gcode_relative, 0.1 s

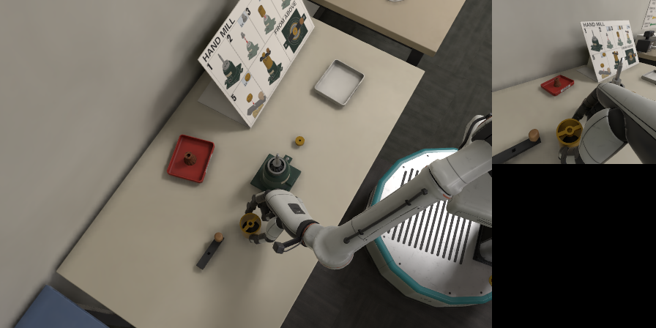R 674 415 856, 51 29 -81, 49 -87 0, 33, tips 21 25 177, 22 97 178, 9 62 95, -14 57 84, -30 57 76. Camera 540 695 2119, 16 -32 -94, -93 -36 -3

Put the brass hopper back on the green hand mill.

G91 G1 X-0.5 Y0.5 Z4.2 A0.0 B0.0 C0.0 S18.4
M100 (middle) 0.1 0.0 -2.3
M100 (ring) 0.1 0.7 -2.2
M100 (little) -0.4 0.8 -1.7
